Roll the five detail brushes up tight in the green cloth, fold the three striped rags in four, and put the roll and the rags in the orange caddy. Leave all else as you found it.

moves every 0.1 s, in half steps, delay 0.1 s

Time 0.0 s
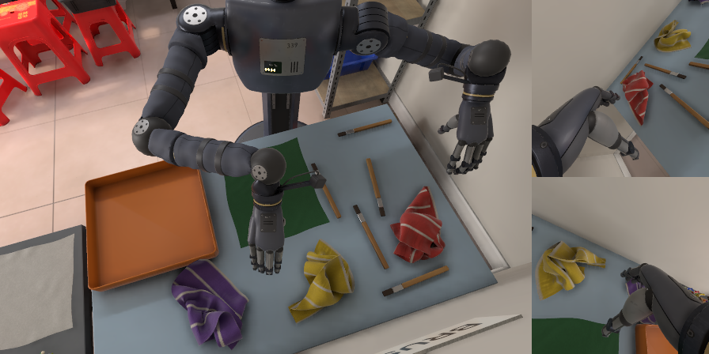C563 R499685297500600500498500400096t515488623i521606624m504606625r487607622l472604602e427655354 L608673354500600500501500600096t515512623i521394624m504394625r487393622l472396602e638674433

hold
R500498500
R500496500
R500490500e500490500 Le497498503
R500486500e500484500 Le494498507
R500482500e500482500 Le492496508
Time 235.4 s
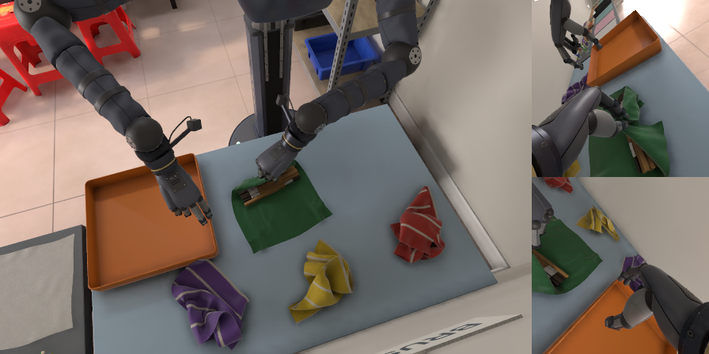C563 R450683322499600500558501419075t515501625i524592626m506591625r490541566l479540559e383602392 L496698351500600500586500551000t514462625i523450625m507450626r490457556l478458551e581650410

L509510486
L510510484
L510512484
L510514484
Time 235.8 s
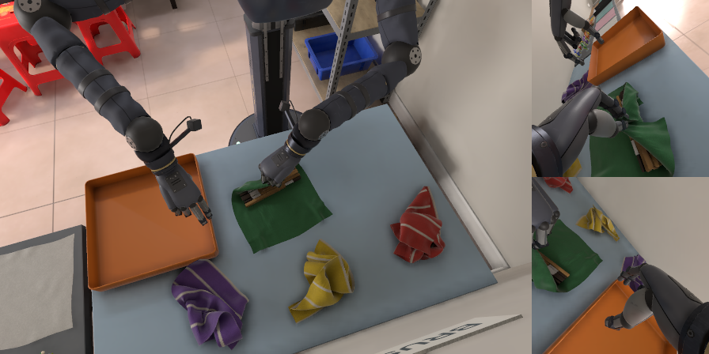C563 R450683322499600500558501419075t515501625i524592626m506591625r490541566l479540559e383602392 L498700348500600500586500551000t514462625i523450625m507450626r490457556l478458551e581650409

L509514486498500500500
L509516488
L507516489
L507516489
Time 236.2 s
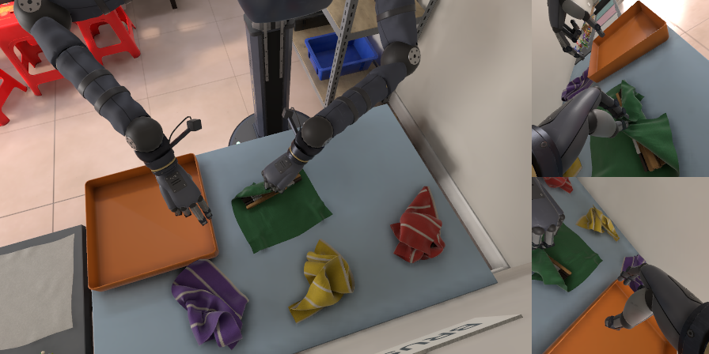C563 R450683322499600500558501419075t515501625i524592626m506591625r490541566l479540559e383602392 L500703345500600499586500551000t514462625i523450625m507450626r490457556l478458551e580650409

L507514489
L504512493
L503508495
hold
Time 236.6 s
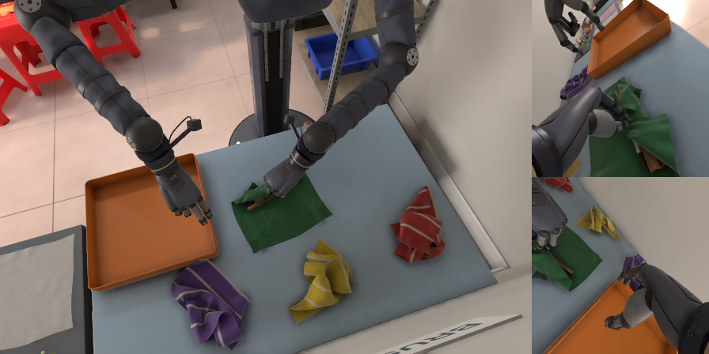C563 R450683322499600500558501419075t515501625i524592626m506591625r490541566l479540559e383602392 L501706343500600499586500551000t514462625i523450625m507450626r490457556l478458551e579650409

hold
L500500500
hold
hold
Lt502484495i499503499m498507497r500500501l500500501
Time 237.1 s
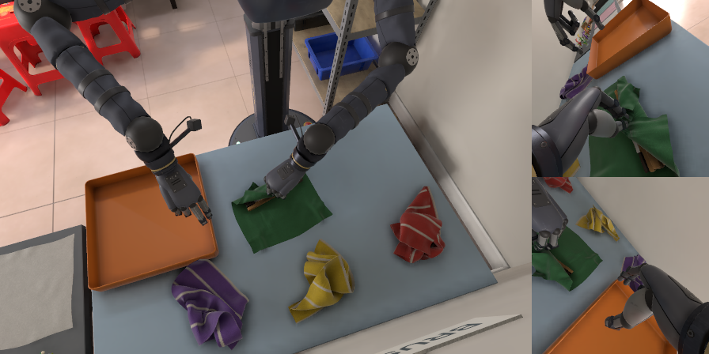C563 R450683322499600500558501419075t515501625i524592626m506591625r490541566l479540559e383602392 L501707343500600499586500551000t514462625i523450625m507450626r490457556l478458551e579650409

Lt501497498i501493501m499495499r500500503l501501503
Lt501512499i500485501m500483500r500502508l501502507
Lt501517499i500482500m500481499r500501506l500502505
Lt500518500i500483500m500483500l500501503
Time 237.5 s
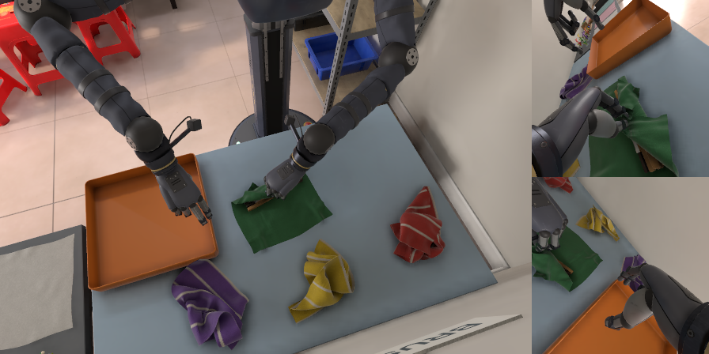C563 R450683322499600500558501419075t515501625i524592626m506591625r490541566l479540559e383602392 L501707343500600499586500551002t515461624i524444625m506444625r490458559l479460554e579650409

Li500490500r500500502l500500502
Lt500503500m500497500r500500502
Li500499500
Lr500500502l501500501
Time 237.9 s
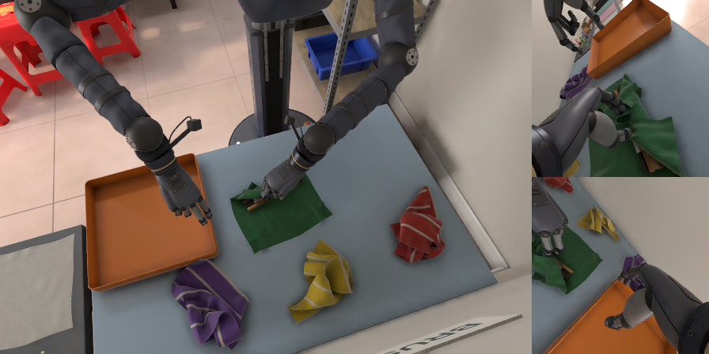C563 R450683322499600500558501419075t515501625i524592626m506591625r490541566l479540559e383602392 L501707343500600499586500551035t515478624i523428625m506428625r490459564l478461558e579650409

hold
Lr500501501
Ll500500501
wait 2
L502500499501500502500
hold
